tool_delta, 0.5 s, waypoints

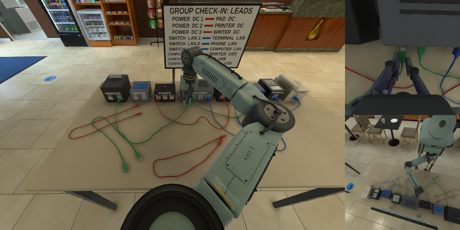R 81 446 543, 0 100 3, 100 0 3, 15. Base. Head 0 46. Camera 1295, 0 72 70, 100 0 0

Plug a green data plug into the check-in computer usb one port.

R508500501500500500485 B500500500 E501500
